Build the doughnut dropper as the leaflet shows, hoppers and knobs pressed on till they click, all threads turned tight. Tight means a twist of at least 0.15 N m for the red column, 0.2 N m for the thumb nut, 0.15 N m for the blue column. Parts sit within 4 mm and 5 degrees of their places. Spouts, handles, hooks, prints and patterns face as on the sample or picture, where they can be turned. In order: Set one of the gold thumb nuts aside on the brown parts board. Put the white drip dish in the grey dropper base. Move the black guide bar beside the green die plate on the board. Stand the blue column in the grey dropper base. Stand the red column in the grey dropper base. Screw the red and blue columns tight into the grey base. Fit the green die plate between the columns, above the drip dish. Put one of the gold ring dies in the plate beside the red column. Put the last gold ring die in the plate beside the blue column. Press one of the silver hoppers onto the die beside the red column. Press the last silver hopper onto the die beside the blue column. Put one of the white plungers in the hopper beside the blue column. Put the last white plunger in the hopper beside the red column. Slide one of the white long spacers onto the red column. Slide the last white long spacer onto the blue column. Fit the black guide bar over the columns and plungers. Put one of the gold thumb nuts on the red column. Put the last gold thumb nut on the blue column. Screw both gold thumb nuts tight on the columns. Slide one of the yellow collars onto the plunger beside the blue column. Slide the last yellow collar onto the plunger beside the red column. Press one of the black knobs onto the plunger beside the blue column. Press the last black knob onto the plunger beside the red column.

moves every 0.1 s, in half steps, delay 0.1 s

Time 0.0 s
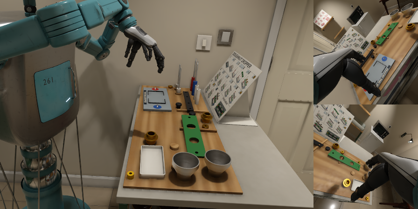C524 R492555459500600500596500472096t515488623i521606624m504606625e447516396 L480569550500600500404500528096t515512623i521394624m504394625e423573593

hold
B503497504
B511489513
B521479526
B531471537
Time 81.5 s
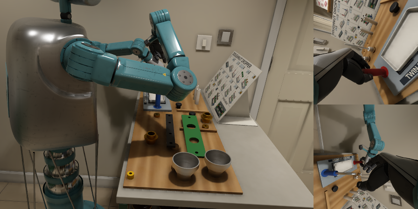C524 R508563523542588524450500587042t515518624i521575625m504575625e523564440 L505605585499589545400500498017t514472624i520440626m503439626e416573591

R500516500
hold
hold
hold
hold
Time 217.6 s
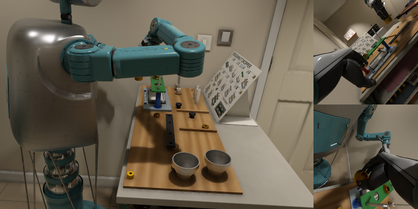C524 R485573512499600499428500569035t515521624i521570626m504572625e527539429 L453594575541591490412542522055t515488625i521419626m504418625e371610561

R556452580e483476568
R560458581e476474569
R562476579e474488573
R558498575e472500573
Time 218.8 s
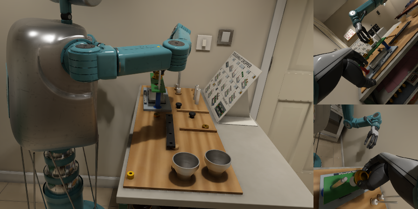C524 R506585543499600500428500569035t515521624i521570626m504572625e518545459 L453594576541591490412543522055t515488625i521419626m504418625e371610561

R498518500
hold
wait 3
R500500500
R500506500
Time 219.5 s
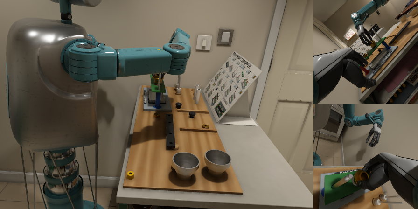C524 R506588543499600500428500569035t515521624i521570626m504572625e518547458 L453594576541591490412543522055t515488625i521419626m504418625e371610561

R500510500
R500510500
R500508500
R498508500
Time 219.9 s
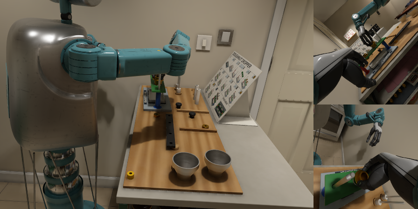C524 R506590543499600500428500569035t515521624i521570626m504572625e518548458 L453594576541591490412543522055t515488625i521419626m504418625e371610561

R500508500
R500508500
R500508500
R500510500
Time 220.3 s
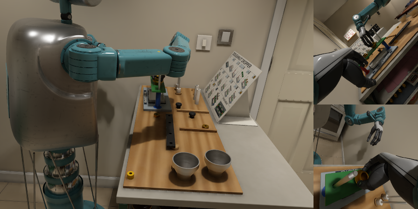C524 R506592543499600500428500569035t515521624i521570626m504572625e518549458 L453594576541591490412543522055t515488625i521419626m504418625e371610561

R500510500e500500498
R500508500e500498498
R500508500e500502498
R500508500e500504500
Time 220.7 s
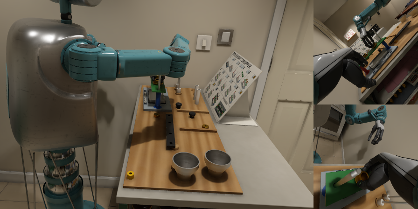C524 R506594543499600500428500569035t515521624i521570626m504572625e518549458 L453594576541591490412543522055t515488625i521419626m504418625e371610561

R500508500
R498506500
hold
R500500500
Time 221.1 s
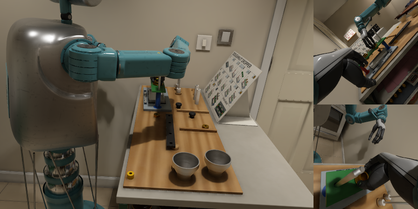C524 R506596543499600500428500569035t515521624i521570626m504572625e518550458 L453594575541591490412543522055t515488625i521419626m504418625e371610561

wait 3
Rt502517496i499489497m501495498
Rt501508498i500497498m500500499
Rt500497500i500505500m500505500
Rt500493500i500508500m500507500
R500498500t500492500i500508500m500507500
Rm500504500
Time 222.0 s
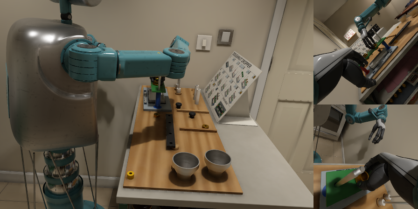C524 R506596543499600500428500569043t515518624i521576625m504577625e518551458 L453594575541591490412543522055t515488625i521419626m504418625e371610561

Rt500498500i500502500m500501500
hold
hold
R500488500t500497500i500502500m500502500
R503474496t500492500i500508500m500508500
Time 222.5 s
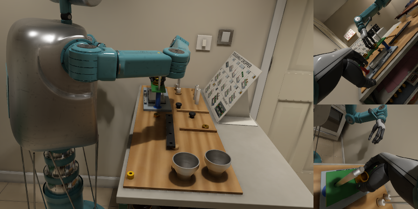C524 R506595543499600500428500569050t515515624i521579625m504579625e518550458 L453594576541591490412543522055t515488625i521419626m504418625e371610561

R517464482500508500500t500486500i500513500m500514500
R537466463500516500500t500483500i500517500m500517500
R558480441500522500500t500482499i500518499m500518500e530486427
R570498429500528500500t501487499m500513500e530494411
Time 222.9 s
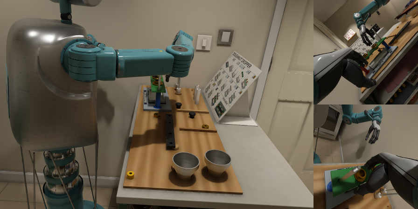C524 R514588535500600500435500576086t515497624i521598626m504597625e523547449 L453594576541590490412543522055t515488625i521419626m504418625e371610561

R575506423500530500500e526500411
R575508423500532500500e520502414
R575508423500532500500e514502415
R575506423500530500500e507502418
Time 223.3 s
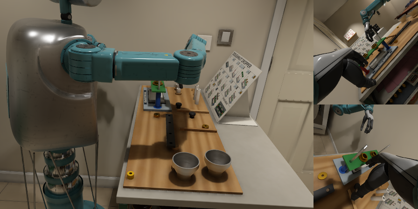C524 R528590521500600500452500588096t515489624i521604625m504604625e526547434 L453594576541590489412543522055t515488625i521419626m504418625e371610560

R573506421500530500500e503502422
R570506419500532500500e498500423
R564508414500532500500e493500420
R559508411500532500500
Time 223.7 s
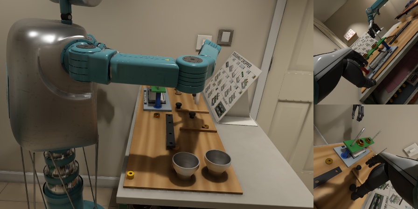C524 R543591504500600501474499597096t516489624i521604625m504604625e527547417 L453594576541590490412543522055t515488625i521419626m504418625e371610561

R551508406498534500500
R545508403498534500500
R540508400500534500500
R532508399500534500500
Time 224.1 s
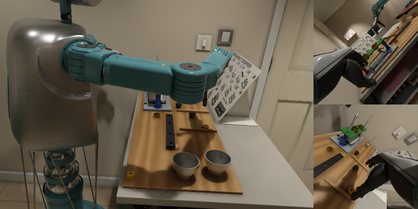C524 R555593481500600501502499600096t516489624i521604625m504604625e522548394 L453594576541590489412543522055t515488625i521419626m504418625e371610560

R522506396500534500500e459492416
R514506395500532500500
R506508394500532500500
R500508393498532502500
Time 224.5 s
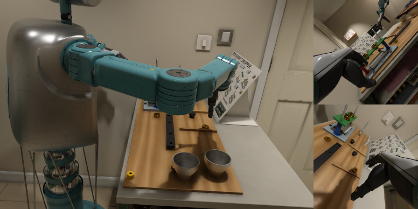C524 R559594461500600501524499597096t516489624i521604625m504604625e515547381 L453594576541590489412543522055t515488625i521419626m504418625e371610561

R496508393498532502500
R492506394500530500500
R490506394500530500500
R491508392500530500500
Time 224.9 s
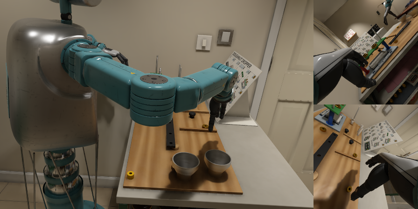C524 R557596435500600501549499587096t516489624i521604625m504604625e497546362 L453594575541590490412543522055t515488625i521419626m504418625e371610561

R493508392498530500500
R492510396498530500500
R494520414500526500500
R494532437500518502500e464504483
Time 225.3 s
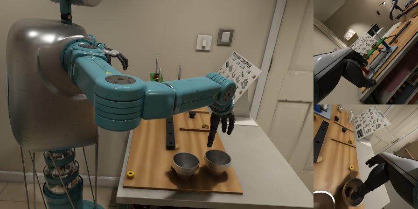C524 R556599413501600501566499575096t516489624i521604625m504604625e482544353 L453594575541590490412543522055t515488625i521419626m504418625e371610561

R499534466500510502500
R502530488
R500518500
R500506502
